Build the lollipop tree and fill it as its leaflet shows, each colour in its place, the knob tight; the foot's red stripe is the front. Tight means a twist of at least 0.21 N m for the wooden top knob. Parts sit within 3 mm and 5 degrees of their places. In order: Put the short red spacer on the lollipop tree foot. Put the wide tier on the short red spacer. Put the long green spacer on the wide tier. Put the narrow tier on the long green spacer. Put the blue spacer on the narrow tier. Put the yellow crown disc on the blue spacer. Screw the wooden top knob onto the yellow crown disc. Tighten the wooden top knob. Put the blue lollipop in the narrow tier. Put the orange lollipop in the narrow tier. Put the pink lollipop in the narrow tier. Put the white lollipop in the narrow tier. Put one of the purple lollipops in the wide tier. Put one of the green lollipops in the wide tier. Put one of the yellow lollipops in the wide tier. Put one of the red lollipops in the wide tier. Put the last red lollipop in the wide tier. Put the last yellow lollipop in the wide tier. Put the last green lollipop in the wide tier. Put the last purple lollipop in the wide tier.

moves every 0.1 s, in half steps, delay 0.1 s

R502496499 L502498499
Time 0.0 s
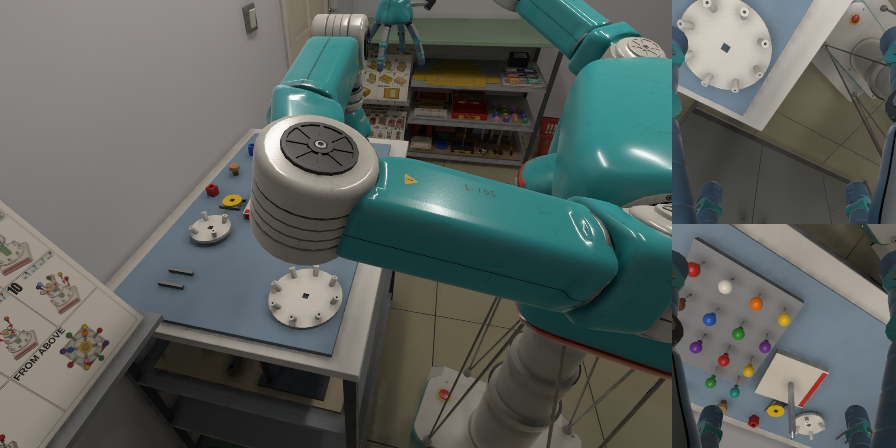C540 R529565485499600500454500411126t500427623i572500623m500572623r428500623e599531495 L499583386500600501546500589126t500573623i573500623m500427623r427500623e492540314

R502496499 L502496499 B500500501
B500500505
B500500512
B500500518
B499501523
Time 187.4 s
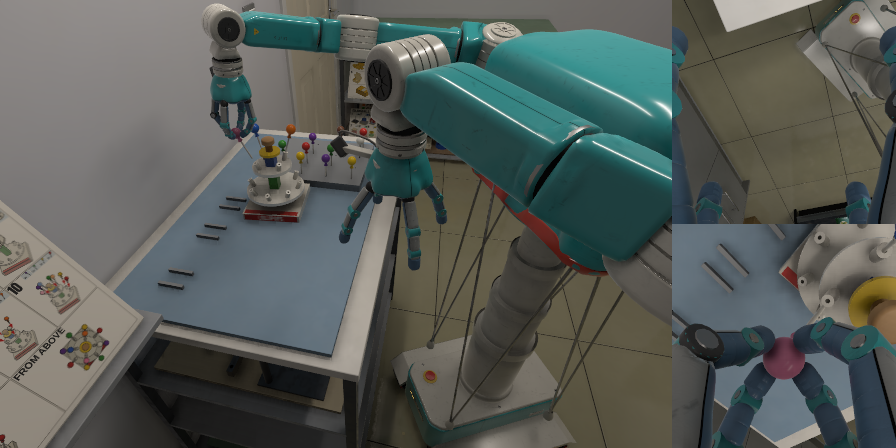C540 R439591446490599495597508479020t500483622i517500622m500516622r484500622e508552478 L516584354500600500476500597126t500573623i573500623m500427623r427500623e558540295

R504504501
hold
hold
hold
hold
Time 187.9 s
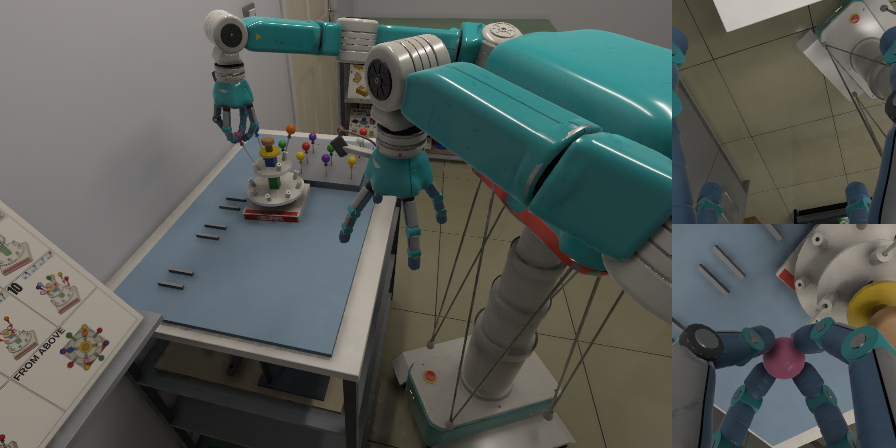C540 R439593446490599495597508479020t500483622i517500622m500516622r484500622e508553480 L516583354500600500476500597126t500573623i573500623m500427623r427500623e558540295

hold
R503496503
hold
hold
Ri486499493m500487493r513499493
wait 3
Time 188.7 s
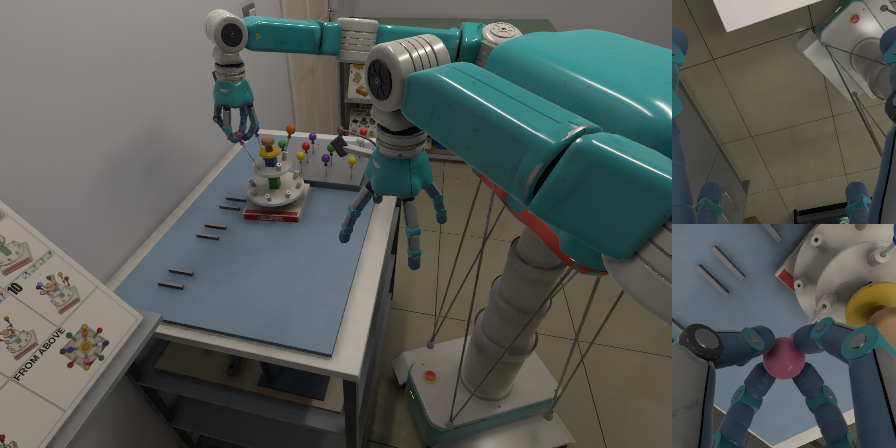C540 R439592446491599495597508479020t500483622i517500622m500516622r484500621e508553480 L516583354500600500476500597126t500573623i573500623m500427623r427500623e558540295

hold
Ri485499492m500486493r514499493
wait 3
R503498500
R504508501
R507518504
R509522506500500497500
R510522507
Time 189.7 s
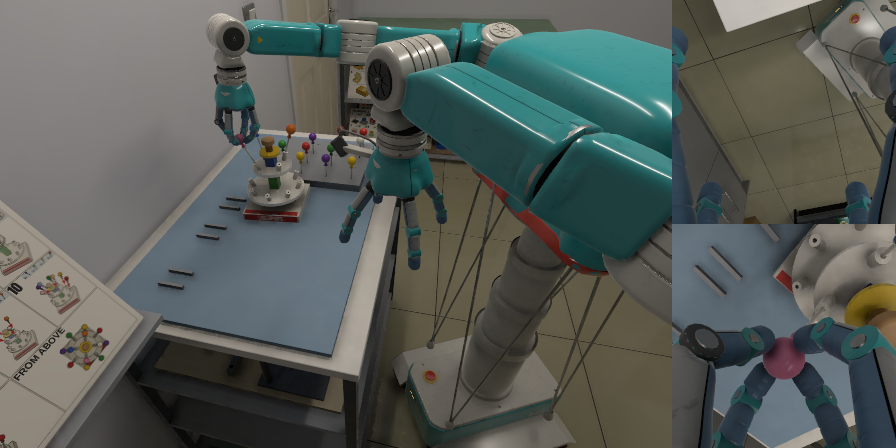C540 R440595447491599495597508479020t500483622i517500622m500516622r484500621e508555482 L516583354500600500476500597126t500573623i573500623m500427623r427500623e558540295

R507514504500500500500
hold
hold
R503496500
Rt500508496i489499495m500489495r511499495
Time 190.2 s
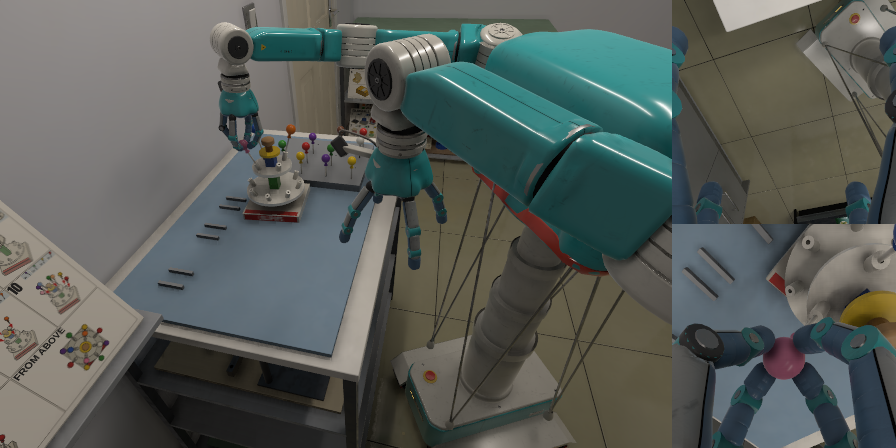C540 R441598447491600495597507479020t500483622i517500622m500516622r484500621e508557484 L516583354500600500476500597126t500573623i573500623m500427623r427500623e558540295

Rt500503499i496500499m500496499r504500499
Rt500499500i501500500m500501500r499500500
Rt500498500i502500500m500502500r498500500
Rt500497500i503500500m500503500r497500500
Rt500496500i504500500m500504500r496500500
Rt500491500i509500500m500509500r491500500
Rm500509501r491500501
Rt500494500i507500501
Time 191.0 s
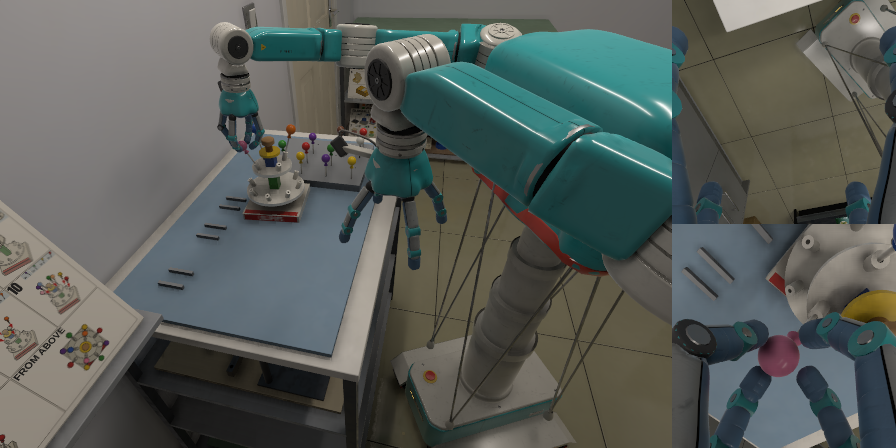C540 R441598447491600495597507479032t500477623i522500622m500522622r478500622e508557484 L516583354500600500476500597126t500573623i573500623m500427623r427500623e558540295

hold
hold
Ri501500500m500501500r499500500
R501494501
R504474501m500501500
R511454506
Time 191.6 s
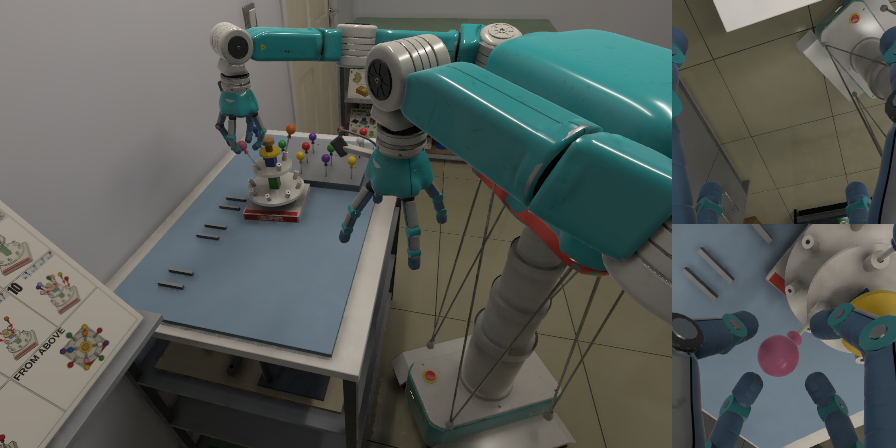C540 R441598447491600495597507479045t500471623i529500623m500529623r471500623e508557484 L516583354500600500476500597126t500573623i573500623m500427623r427500623e558540295

R533452524500496500500
R556462543501490499500
R570472560501486499500
R579478566501486499500
R583484567503486497500
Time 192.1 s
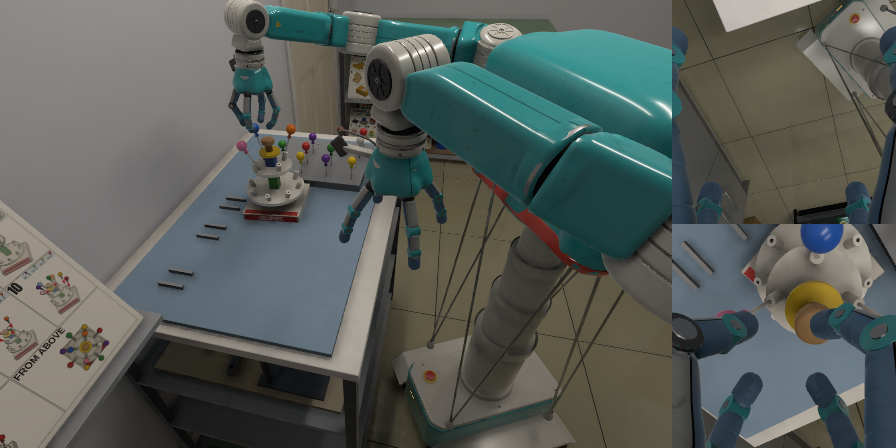C540 R451588456492600495599507485045t500471623i529500623m500529623r471500623e512554500 L516583354500600500476500597126t500573623i573500623m500427623r427500623e558540295

R583488567501486496500
R583492567501486496500
R583494567501484496500
R581498566501484496500
R581506566501484496500
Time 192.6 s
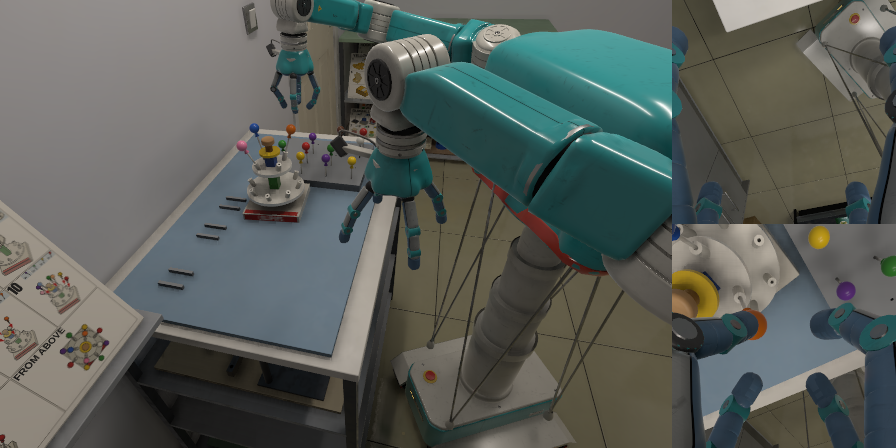C540 R473586474494600496600506499045t500471623i529500623m500529623r471500623e526553525 L516584354500600500476500597126t500573623i573500623m500427623r427500623e558540295

R579520566503484497500
R574534561501484499500
R569550556500484497500
R563562550501486496500
R556572546503486497500
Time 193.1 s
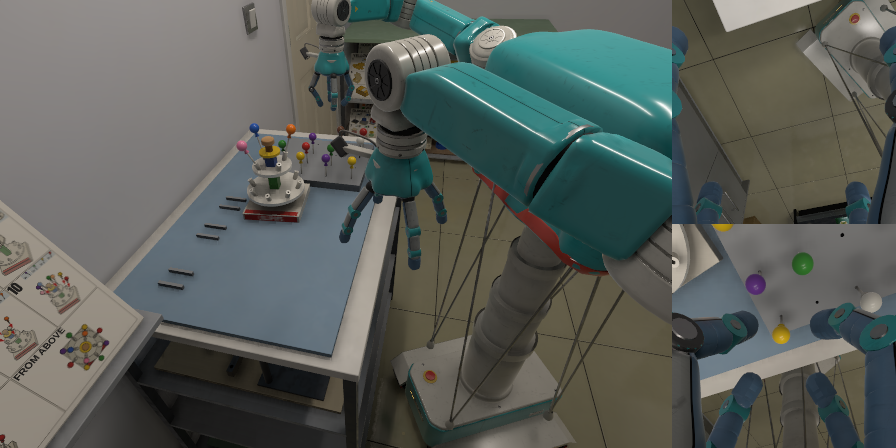C540 R494594491496600497599504514045t500471623i529500623m500529623r471500623e548548542 L516584354500600500476500597126t500573623i573500623m500427623r427500623e558540295

R551576542503486497500
R550578540501486499500
R547576538501486499500
R536568529501490499500
R523560520501492499500
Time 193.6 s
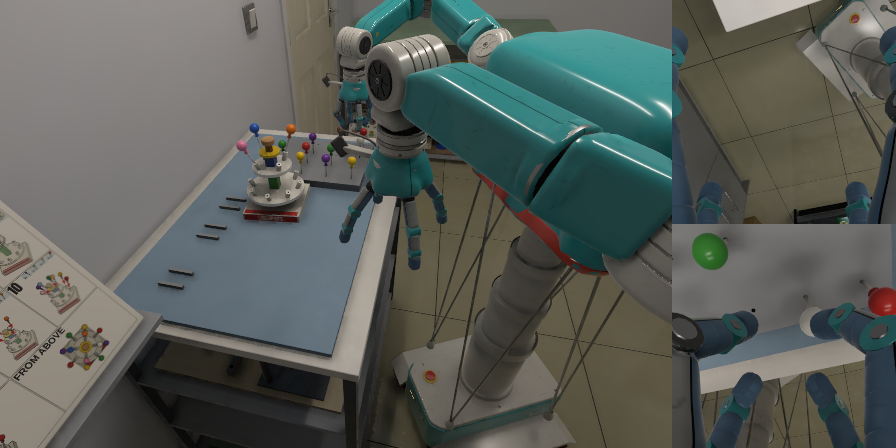C540 R508616502499600499596501527045t500471623i529500623m500529623r471500623e563542547 L516584354500600500476500597126t500573623i573500623m500427623r427500623e558540295

R510550510
R506540503
R503520500
hold
hold
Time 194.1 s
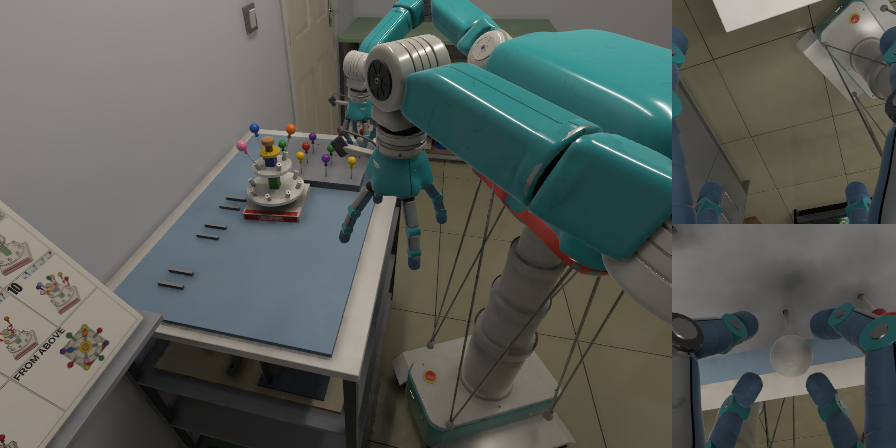C540 R511629505500600500595500531045t500471623i529500623m500529623r471500623e562545548 L516584354500600500476500597126t500573623i573500623m500427623r427500623e558540295

hold
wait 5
R501496504t500507500i492500500m500493500r507500500
R501494507t500506500i495500500m500495500r505500500
R503494506t500509497i486500495m500486495r513500495
Rt500502500i497500500m500497500r503500500
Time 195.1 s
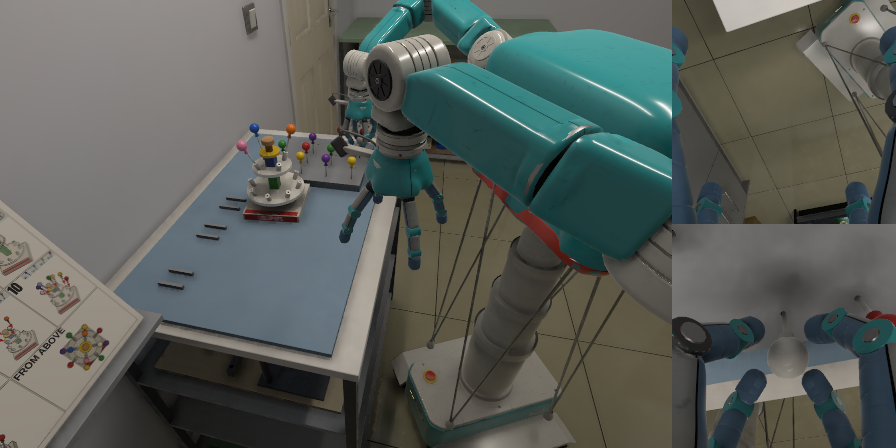C540 R511628506499600500595501531035t500476623i524500623m500525623r476500623e563545548 L516584354500600500476500597126t500573623i573500623m500427623r427500623e558540295

Rt500503501i497500501m500497501r503500501
Ri500500502m500500502
Rt500503501i497500501m500497501r503500501
Rt500511495i483500492m500484492r516500492
Rt500502500i498500500m500498500r502500500
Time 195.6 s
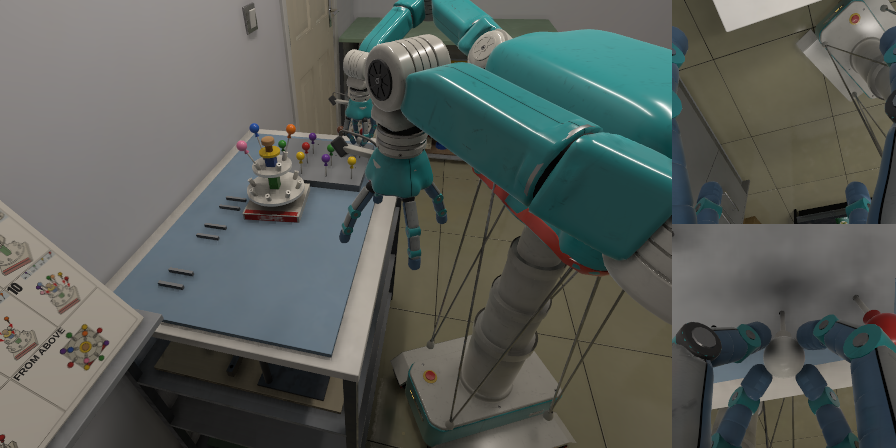C540 R512628506500600500595500531025t500481623i519500623m500519623r481500623e563544548 L516584354500600500476500597126t500573623i573500623m500427623r427500623e558540295

hold
R500490500i499500500
R501484501t500505497i492500496m500492496r508500496
R501476501t500509496i487500494m500487494r513500494
R503468500t500506497i491500496m500491496r509500496
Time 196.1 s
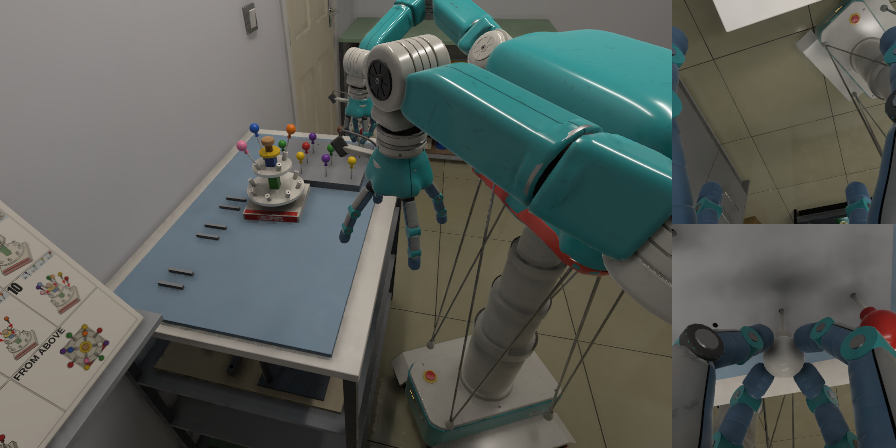C540 R512627506500600500595500530021t500483623i517500623m500517622r482500623e563544548 L516584354500600500476500597126t500573623i573500623m500427623r427500623e558540295

R503458500i491500496m500491496r509500496
R501450501
R503446503
R500448500
R488460483501498501500
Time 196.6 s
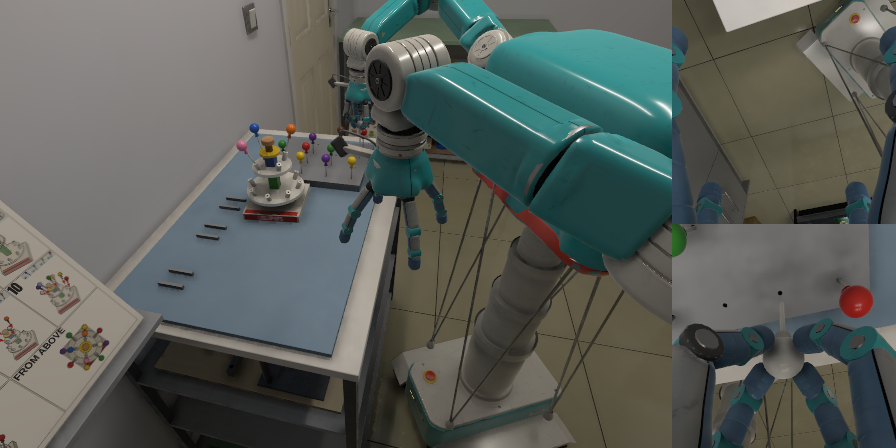C540 R512615506499600500595501531021t500483623i517500622m500517622r483500622e567538547 L516584354500600500476500597126t500573623i573500623m500427623r427500623e558540295

R474474464504496501500
R460476441509494503500
R448470424511492506500
R442466416511490506500e394572463
R444466414511490506500e390552440
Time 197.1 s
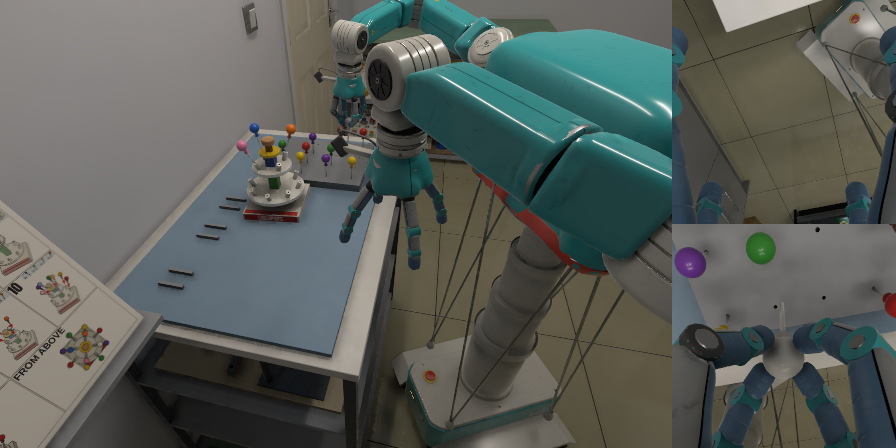C540 R501607492496600506593501536021t500483623i517500622m500517622r483500622e554549545 L516584354500600500476500597126t500573623i573500623m500427623r427500623e558540295

R444466414513492507500
R444466414513492507500e404520418
R444466414511490506500e418490415
R445466416511490506500e431462410
R445466416513490507500e442450407
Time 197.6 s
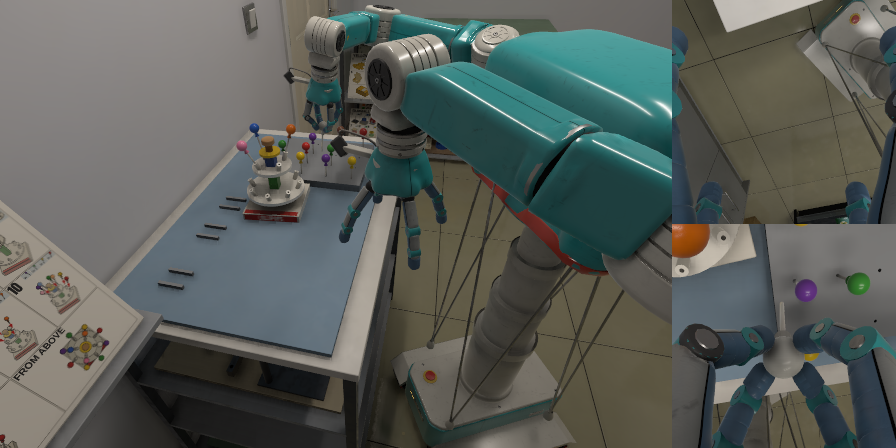C540 R485598469491598517590501544021t500483623i517500622m500517622r483500622e526556525 L516584354500600500476500597126t500573623i573500623m500427623r427500623e558540295

R445466416513490507500e452444403
R444464417511490506500e461452400
R445466419511490506500e469458397
R453474431510492507500e479468410
R464484448507494507500e486484431
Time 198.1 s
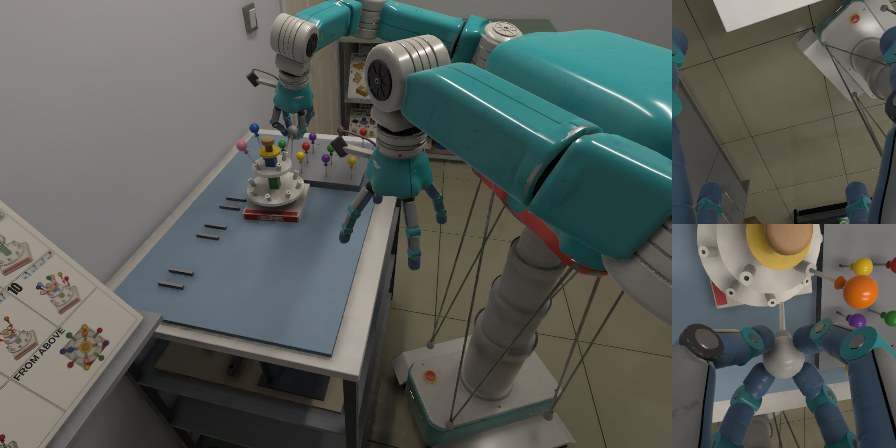C540 R469590446484595528585499552021t500483623i517500622m500517622r483500622e513543498 L516584354500600500476500597126t500573623i573500623m500427623r427500623e558540295

R477504475
R487520496501498501500
R494516506
hold
hold
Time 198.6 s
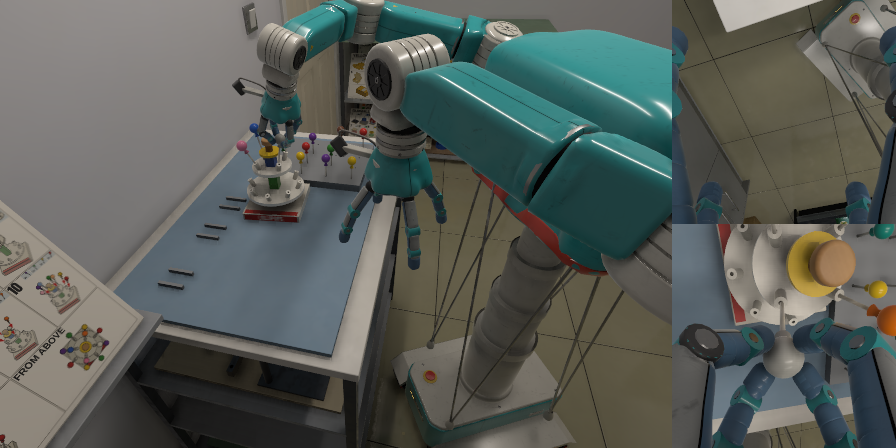C540 R464592442481594530584499554021t500483623i517500622m500517622r483500622e511543488 L516583354500600500476500597126t500573623i573500623m500427623r427500623e558540295

hold
R503498500
hold
hold
hold
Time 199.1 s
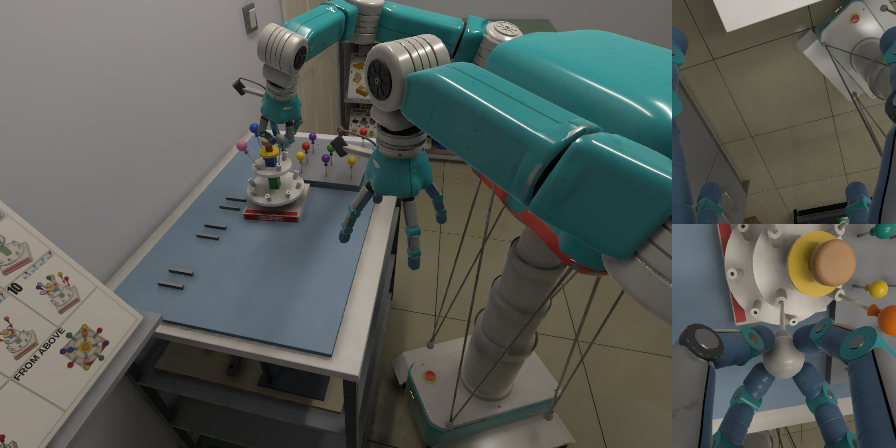C540 R464592442481594530584499554021t500483623i517500622m500517622r483500622e511543488 L516583354500600500476500597126t500573623i573500623m500427623r427500623e558540295

hold
hold
hold
hold
R499508504499500501500
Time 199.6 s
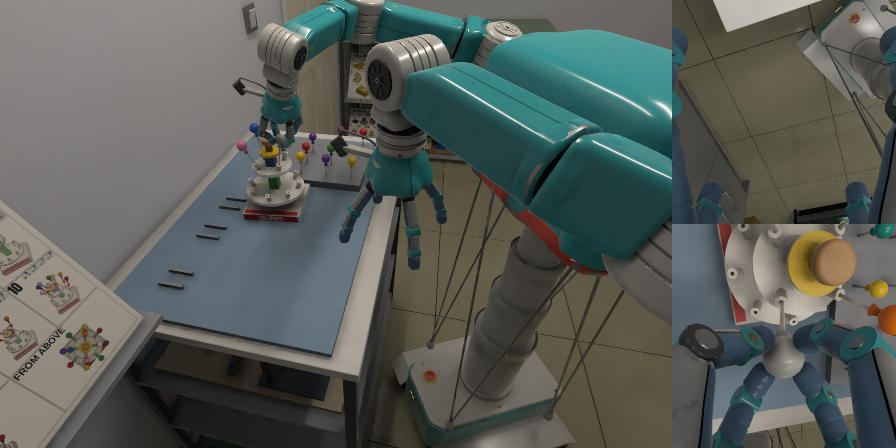C540 R464592442481594530584499554021t500483623i517500622m500517622r483500622e511543488 L516583354500600500476500597126t500573623i573500623m500427623r427500623e558540295

R499518507
R497524509
R497522509
R499512507
hold
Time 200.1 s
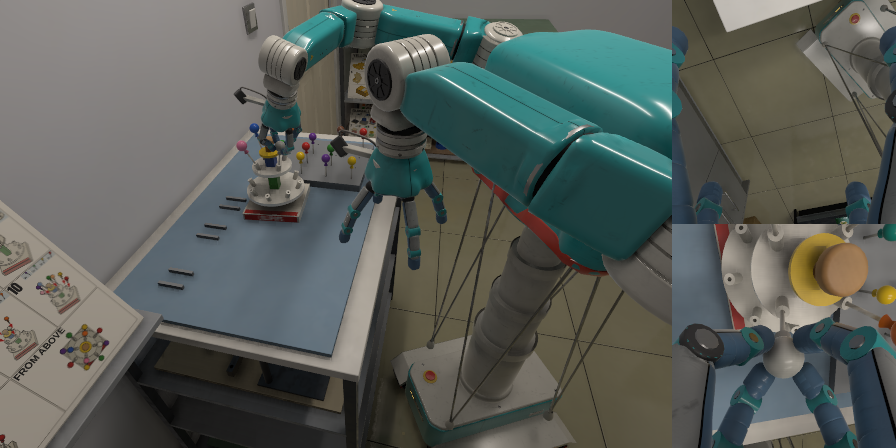C540 R463598443481594530584500554021t500483623i517500622m500517622r483500622e511545490 L516584354500600500476500597126t500573623i573500623m500427623r427500623e558540295

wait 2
Rt500506497r510500495
hold
Rt500503499i495500498m500495498r505500498
Rt500500501i499500500m500499500r500500501
Rt500498500i501500500m500502500r498500500
R500496500t500497500i503500500m500503500r497500500
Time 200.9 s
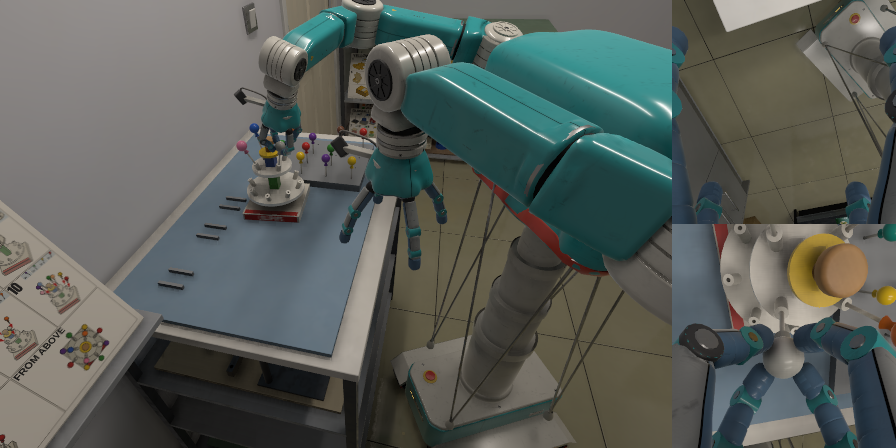C540 R463598443481594530584500554022t500482623i517500623m500518623r482500623e511546490 L516584354500600500476500597126t500573623i573500623m500427623r427500623e558540295

Rt500496500i504500500m500504500r496500500
Rt500492500i509500500m500508500r492500500
R503496500t500492500i510500500m500509500r492500500
Rt500494500r493500500
hold
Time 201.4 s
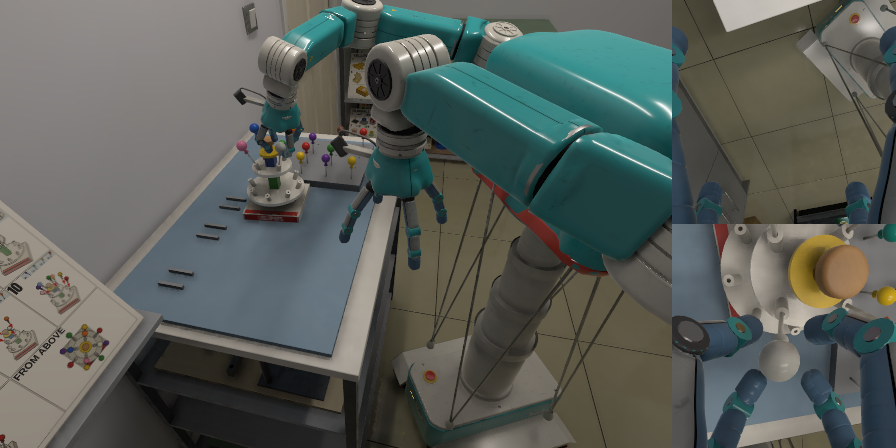C540 R463598443481594530584500554040t500473623i526500623m500526622r474500623e511546490 L516583354500600500476500597126t500573623i573500623m500427623r427500623e558540295

Rt500498500
hold
hold
R506486497
R510464490
R516450498496500499500
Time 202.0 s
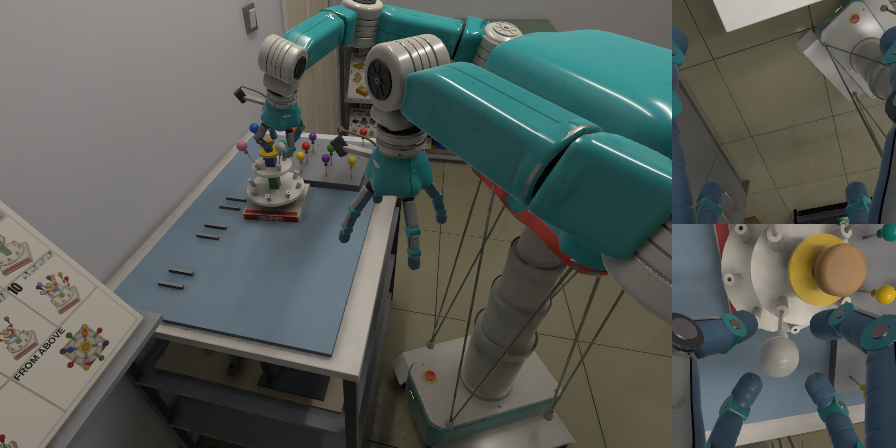C540 R463596443481594530584500554045t500470623i529500623m500529622r471500623e511545490 L516583354500600500476500597126t500573623i573500623m500427623r427500623e558540295

R523446520490500499500
R530458549480498497500
R538478573470498496500
R545496589466498495500
R548506594465496496500
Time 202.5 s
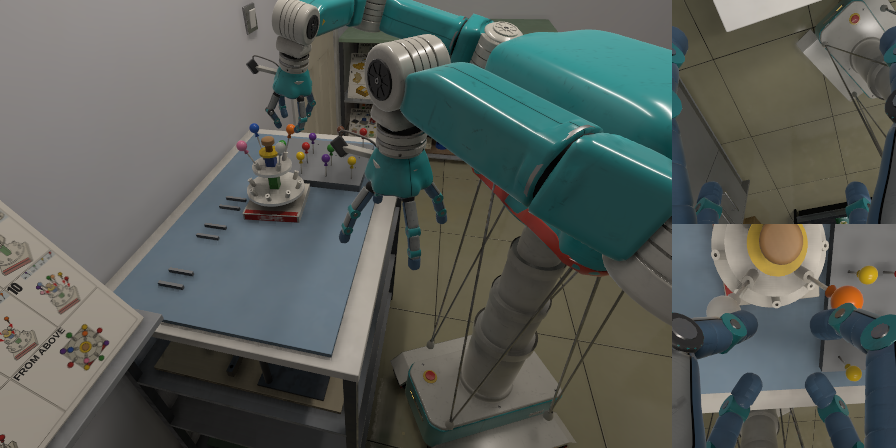C540 R471587454483598512584508554045t500470623i529500623m500529622r471500623e517541505 L516583354500600500476499597126t500573623i573500623m500427623r427500623e558540295

R548522591465496496500
R543544584466498495500
R536564572466498495500
R528580558466498495500
R523590548467498496500
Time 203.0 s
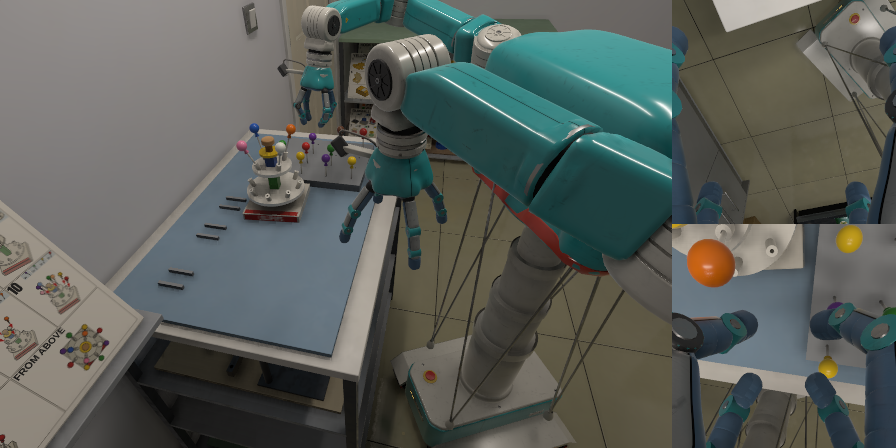C540 R482599475486597479583523552045t500470623i529500623m500529622r471500623e539545536 L516584354500600500476499597126t500573623i573500623m500427623r427500623e558540295

R520594542467498496500
R516588532473498496500
R512578517480498497500
R504562501489498500500e494518500
R500546489
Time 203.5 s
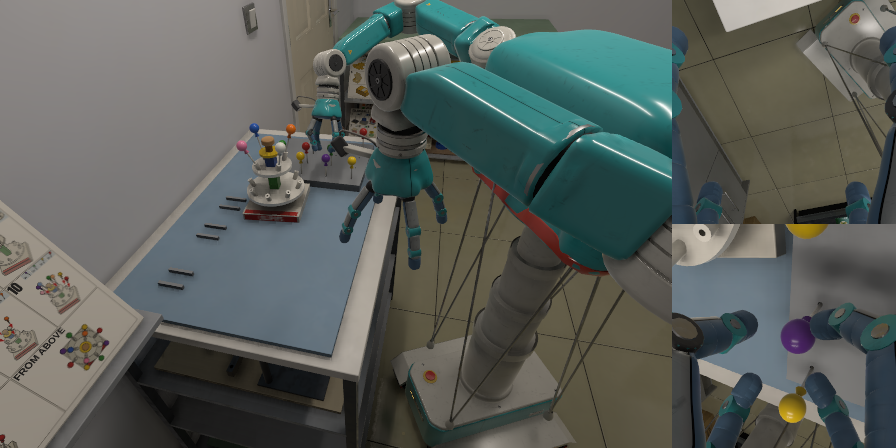C540 R486624483490589456583532547045t500470623i529500623m500529622r471500623e550551543 L516584354500600500476500597126t500573623i573500623m500427623r427500623e558540295

R500526486
R503510494
hold
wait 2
R500496500
R500496500
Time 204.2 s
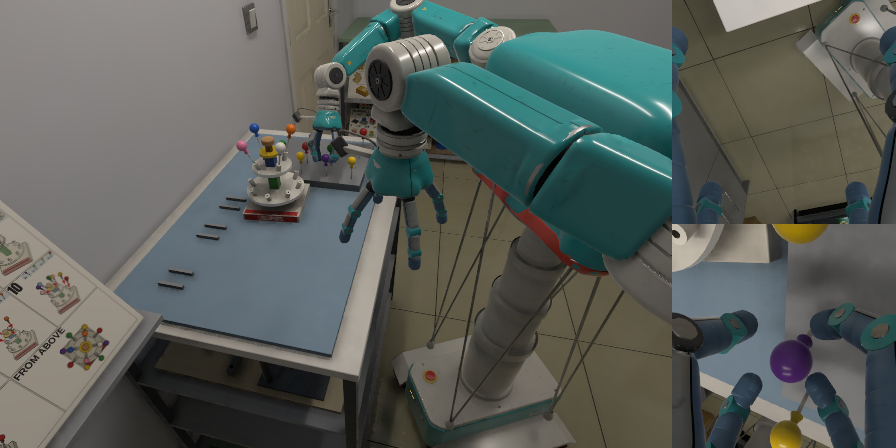C540 R486629481490589456582533547045t500470623i529500623m500529622r471500623e547554543 L516584354500600500476500597126t500573623i573500623m500427623r427500623e558540295

hold
hold
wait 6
R503496503t500506500i495500500m500496500r505500500
R504496507t500512500i489500500m500490500r511500500
Rt500509500i491500500m500492500r509500500
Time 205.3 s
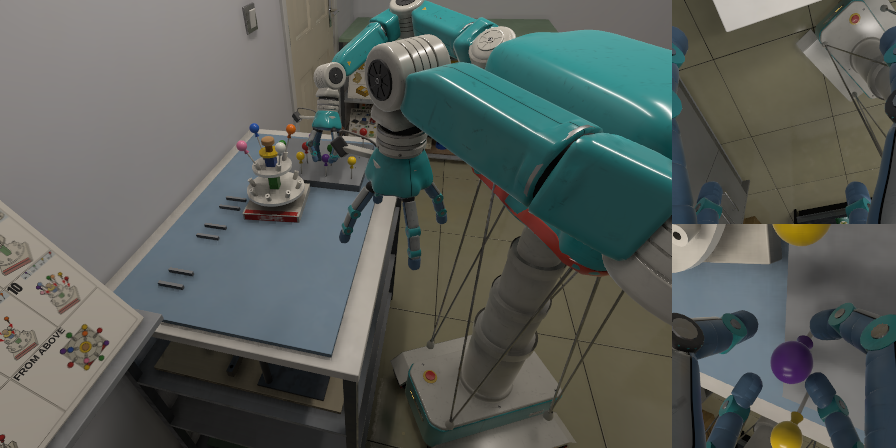C540 R486629481490589456582533547040t500474623i527500623m500527623r473500623e548554543 L516584354500600500476500597126t500573623i573500623m500427623r427500623e558540295

Rt500508497i488500496m500488496r512500496
Rt500502500i498500500m500498500r502500500
Rt500506498i492500497m500492497r509500497
Rt500517491i477500487m500478488r523500487
R503494500t500527482i465500472m500465473r536500472
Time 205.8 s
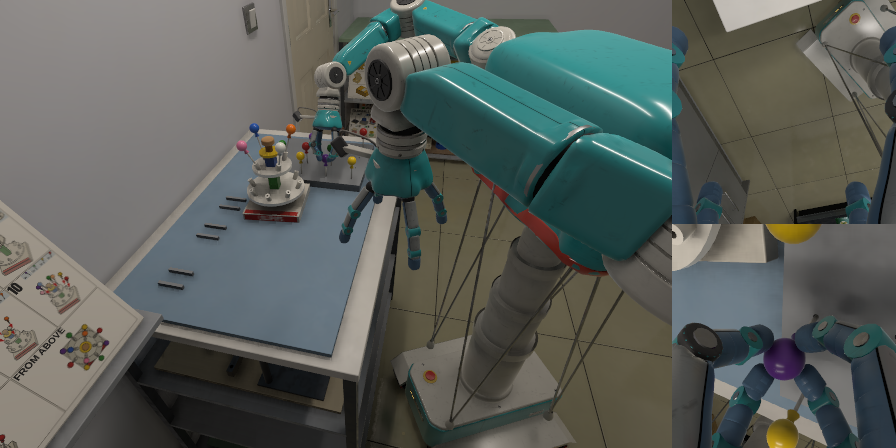C540 R486629482490589456582533547021t500483622i517500622m500518621r483500622e548554543 L516584354500600500476500597126t500573623i573500623m500427623r427500623e558540295

Rt500524484i467500475m500468476r533500475
Rt500521486i471500479m500471479r529500478
R501492501t500519488i473500482m500473482r527500481
R501486501t500517489i475500484m500475484r525500483
R501476501t500517490m500476485r525500484
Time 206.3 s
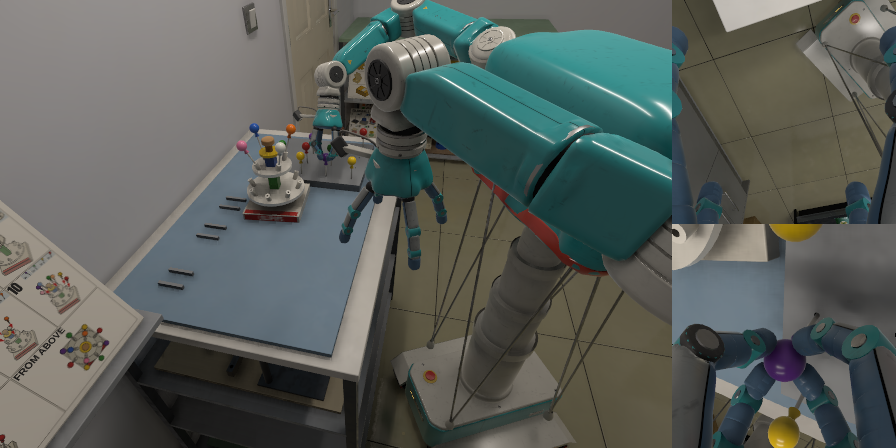C540 R486628482490589455582533547019t500485621i516500621m500517621r484500621e548553543 L516584354500600500476500597126t500573623i573500623m500427623r427500623e558540295

R503468503i476500485r524500484
R503458503499500499500t500516490r524500485
R504450501
R504446501
R501446501500502500500
